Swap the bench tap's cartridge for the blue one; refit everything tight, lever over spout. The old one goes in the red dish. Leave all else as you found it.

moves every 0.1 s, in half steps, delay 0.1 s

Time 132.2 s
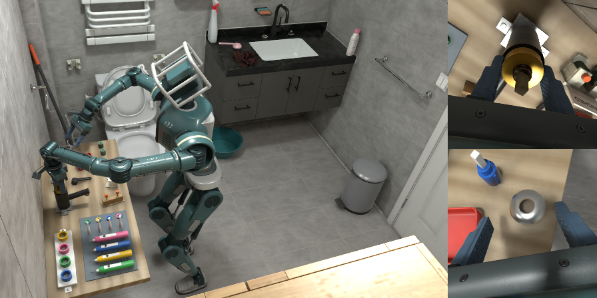C540 R336853663454577456431500572078e403804749 L349841570500600500431500572047e421791552

R530438448502498499500
R527442443502498499500
R526446438
R527448435500498498500
R527456435
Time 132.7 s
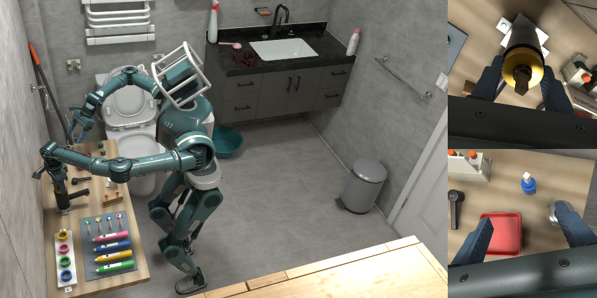C540 R344837648456578456430500571078e394803740 L349841570500600500431500572046e421791552

R523462440500498498500
R518474453
R512486470
R505496487
hold
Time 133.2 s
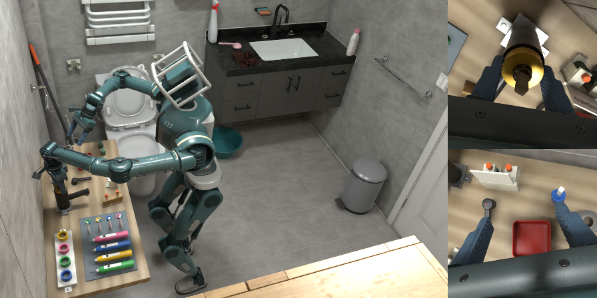C540 R349830635457579456429500570078e388802731 L349841570500600500431500572046e421791552

hold
hold
R500500500
L500500500500478500500
L500500500498436500500
L500500500498406500500
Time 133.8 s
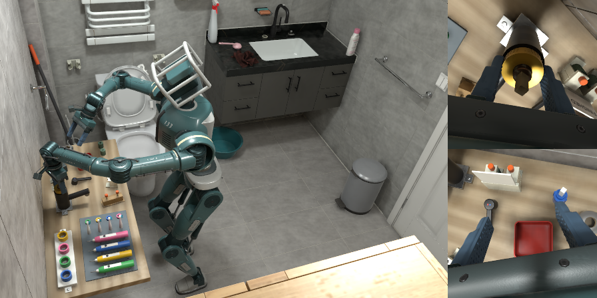C540 R349830635457579456429500570078e388802731 L349841570500600500417500555046e421791552

L500500500496396501500
L500500500494390499500
L502500500496390499500e500492502
Re500494500 L502500500496390499500
L502500500496388499500
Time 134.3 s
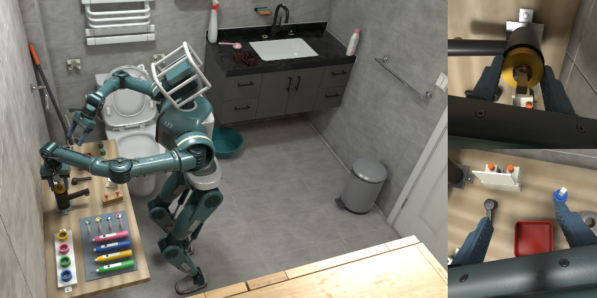C540 R349830635457579456429501570078e388802731 L348841570499600501409500459047e421790551

L502500500496388499500
L502500500496388499500
L504500501496390499500
L504500501494390499500
L504500501494390499500
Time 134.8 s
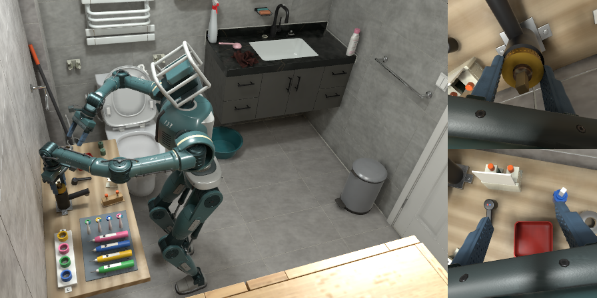C540 R349830635457579456429501570078e388802732 L348841570500600501490501401047e421791552

L504500501494388500500e500494498
L503500503494390500500
L503500503492390498500
L503500503493390496500
L503500503495390497500e496496507
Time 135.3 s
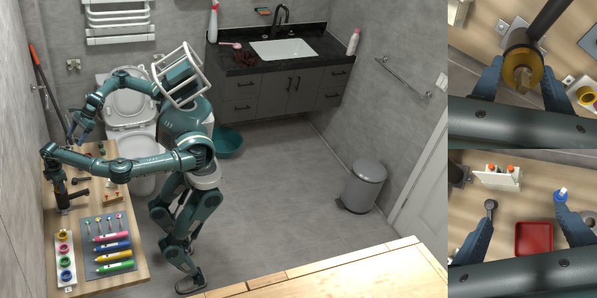C540 R349830635457579456429500570078e388802731 L348841570499600501581502442047e422791551

L503500503495390497500
L503500503495390497500
L503500505497390497500
L503500505497390497500e494496509
L501500504497390497500
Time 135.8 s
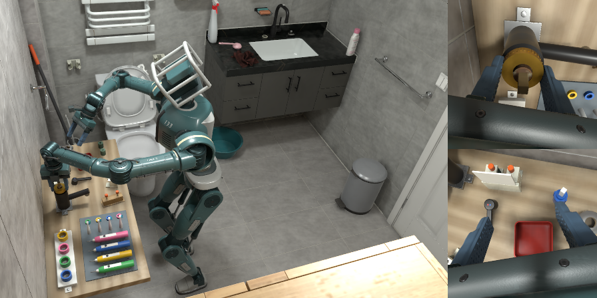C540 R349830635457579456429500570078e388801732 L349841570499600500591501540046e422791551

L501500504499394498500
L501500504499422498500e500494506
L501500504499462498500
L501500504500490500514
R500498500 L499500504500500500500
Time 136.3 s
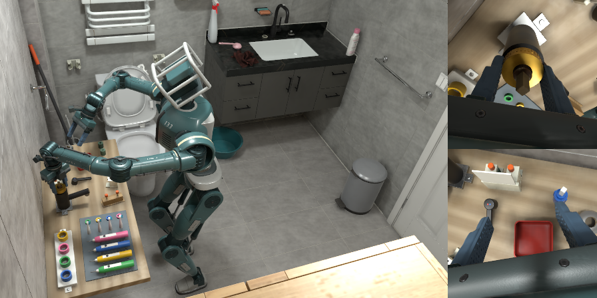C540 R349830635457579456429501570078e388802731 L349841570500600500555500584050e421790551

hold
L500500500
hold
L500500498
hold
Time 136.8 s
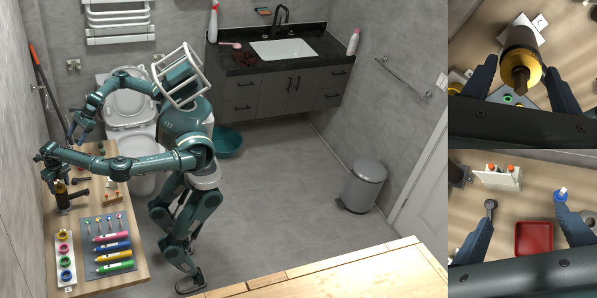C540 R349830635457579456429500570078e388802731 L349841570500600500555500583060e421790552

hold
L500500500502542500500
L500500500502584499500
L500500500502602499500
L500500502504606499500
L500500498504610499500e502496499
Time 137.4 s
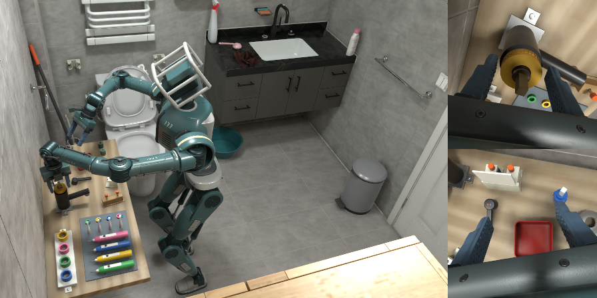C540 R349830635457579456429501570078e388802732 L349841570500600500593500537060e421791552

L500500498502610500500
L500500500502610500500
L500500502504612499500
L500500500504610499500
L500500500502610499500e502496500
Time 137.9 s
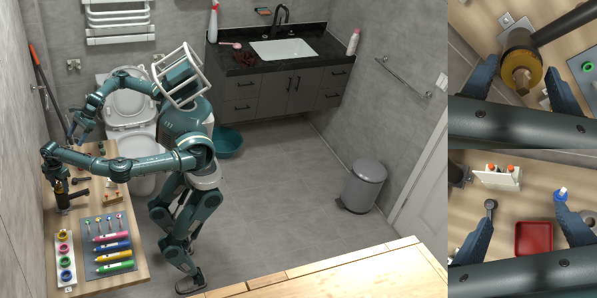C540 R349830635457579456429500570078e388802732 L349841570500600500585500447060e421791552

L500500500502610499500
L500500502504612499500
L500502500504610499500
L500500498502610500500e500494498
L500500500502610500500
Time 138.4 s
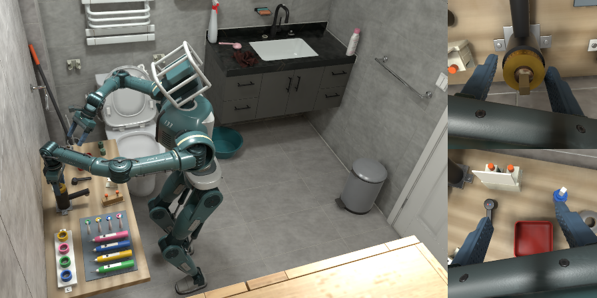C540 R349830635457579456429500570078e388802732 L349841570500600500486500401060e421791552

L500498500502610499500
L500500500504610499500
L500500500504610499500
L500500500502610500500e500500498
L500500502502610500500
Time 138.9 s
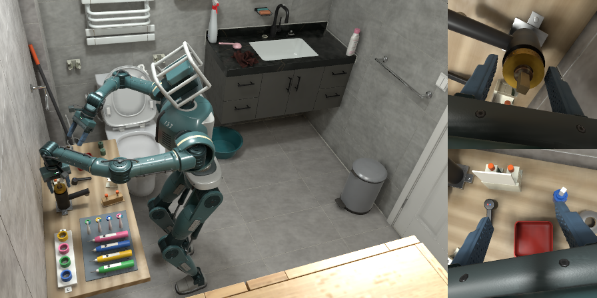C540 R349830635457579456429500570078e388802732 L349841570500600500407500462060e421791552

L500500500504610499500
Re500500500 L500502500504608499500e500496500
L500500500502606500500
L500498500502594500460
L500500500502560499460
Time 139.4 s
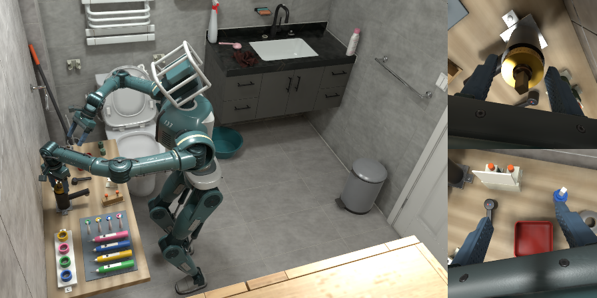C540 R349830635457579456429500570078e388801732 L349841570500600500419500558060e421791552

L500502500500524500460
L500500500500504500460
L500500500500500500490
L500500500500500500490
L500500500500500500490
hold
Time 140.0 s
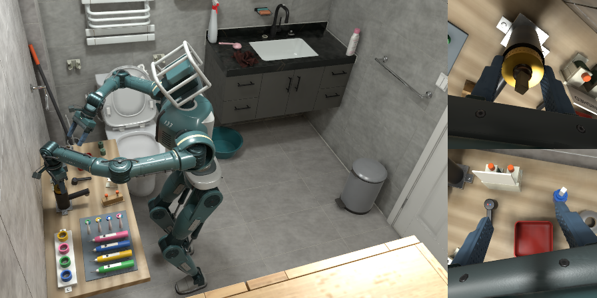C540 R349830635457579456429500570078e388801732 L349841570500600500431500572047e421791552

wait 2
L500500500500458500500
L500500500498414501500
Re500502500 L500500500496396501500e500494500
L500500500496394499500
L500500500496390499500
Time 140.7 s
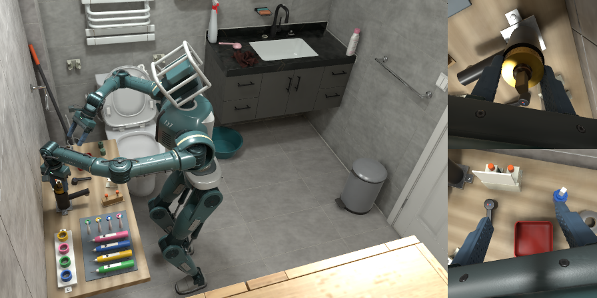C540 R349830635457579456429500570078e388802732 L349841570500600500400500509047e421791552

L502500500496388499500
L502500499496390499500e502494500
L502500499496390499500
L504500501496388499500
L504500501496388501500
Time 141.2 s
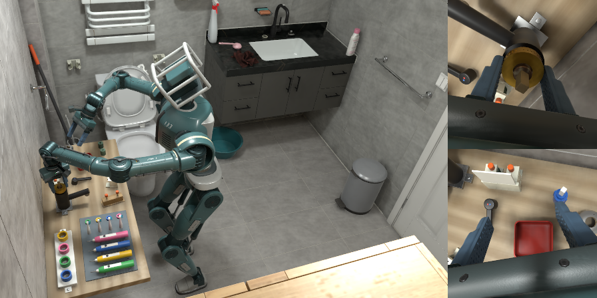C540 R349830635457579456429501570078e388802731 L348841570500600501443501418047e421791552

L504500501496390501500
L506498501496390499500e500492498
L506498501494390499500
L505498503494390499500
L505498503494390499500
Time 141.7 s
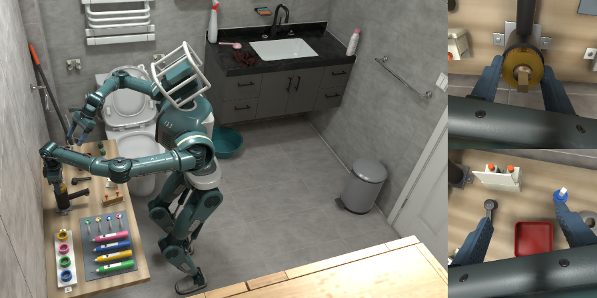C540 R349830635457579456429500570078e388802731 L348841570499600501541501409047e422790551

L505498503497390497500
L505500503497390497500e497494505
L505500505495388497500
L505500505495390497500
L503500505497392497500
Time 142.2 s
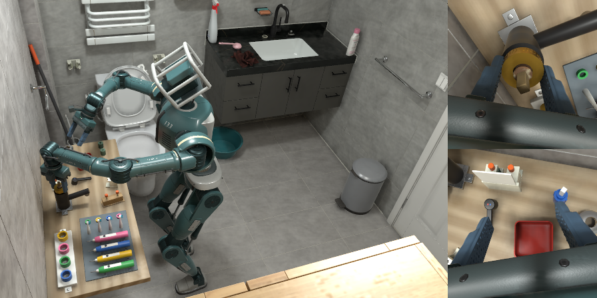C540 R349830635457579456429500570078e388802731 L348841569499600500600501490047e422790551

L503500505499390498500
L503500505499390498500e497496505
L500500506498396500500
L500500506498406500500
L501500504498440500500
